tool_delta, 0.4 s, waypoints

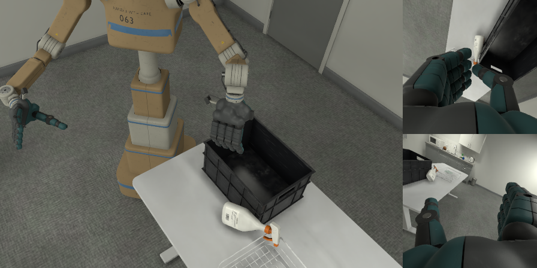R -623 1094 973, 71 7 -70, -63 -37 -68, 156, tips 0 -96 181, 43 93 184, 14 93 184, -14 93 184, -43 93 184. L 142 972 828, 1 96 -27, 52 22 82, 0, tips 0 19 180, 43 -7 183, 14 -7 183, -14 -7 183, -43 -7 183. Camera 1458, 3 75 67, 100 -4 0

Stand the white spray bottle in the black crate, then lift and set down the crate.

R500500500500500500500 L501504505500500502511t500503501i500488500m500488500r500488500l500488500
